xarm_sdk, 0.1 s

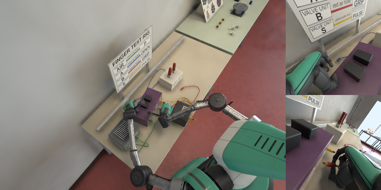R 596 11 33, 34 -9 -94, 49 -83 26, 2, tips 17 34 106, 21 57 108, 6 46 63, -10 43 56, -22 42 51. L 688 178 104, 2 -42 -91, -100 -1 -1, 12, tips 17 -28 106, 17 -66 108, 7 -44 74, -10 -40 66, -21 -39 60. Base. Camera 149 411 1185, 47 -26 -85, -55 -84 -5
right.set_servo_cartesian([595.6, 10.6, 33.2, 164.6, -14.1, 34.5])
right.set_gripper_position(16)
right.move_thumb(16.7, 34.3, 106.0)
right.move_index(20.9, 56.7, 108.3)
right.move_middle(6.2, 45.5, 63.0)
right.move_ring(-10.0, 43.2, 55.6)
right.move_little(-21.9, 41.6, 50.9)
left.set_servo_cartesian([688.3, 177.9, 104.3, -179.2, -24.6, -89.6])
left.set_gripper_position(103)
left.move_thumb(17.0, -28.1, 105.9)
left.move_index(17.3, -65.7, 108.2)
left.move_middle(6.6, -43.7, 74.3)
left.move_ring(-9.8, -40.3, 66.1)
left.move_little(-21.5, -39.0, 59.6)
base.move(0.0, 0.0, 0.0)

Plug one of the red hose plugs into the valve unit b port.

right.set_servo_cartesian([598.5, 12.1, 34.1, 164.3, -15.6, 31.1])
right.set_gripper_position(0)
right.move_thumb(19.0, 45.1, 101.0)
right.move_index(20.8, 45.3, 101.3)
right.move_middle(6.2, 45.5, 63.1)
right.move_ring(-10.2, 43.0, 56.0)
right.move_little(-21.4, 41.4, 51.5)
left.set_servo_cartesian([688.2, 178.0, 104.5, -179.2, -24.6, -89.6])
left.set_gripper_position(101)
left.move_thumb(16.8, -27.5, 106.3)
left.move_index(16.8, -66.1, 108.1)
left.move_middle(6.6, -43.8, 73.5)
left.move_ring(-9.9, -40.5, 65.5)
left.move_little(-21.0, -39.1, 58.8)
